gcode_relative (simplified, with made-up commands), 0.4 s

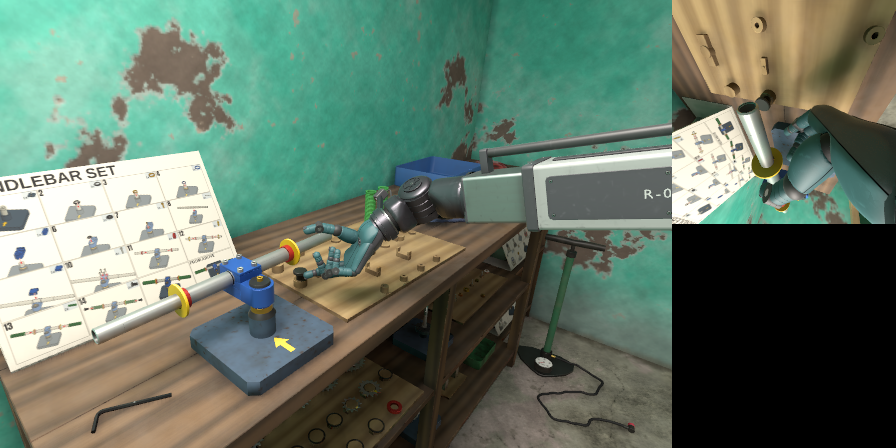R 669 306 113, 43 90 3, -1 4 -100, 54, tips 15 1 123, 18 94 121, 5 47 105, -8 32 78, -18 32 70. Base. Camera 83 650 433, 77 -53 -36, -56 -83 2

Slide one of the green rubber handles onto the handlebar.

G91 G1 X0.0 Y0.0 Z0.0 A0.0 B0.0 C0.0 S93.1
M100 (thumb) 0.0 -4.1 -0.4
M100 (index) 1.9 3.6 0.0
M100 (middle) 2.0 32.9 2.0
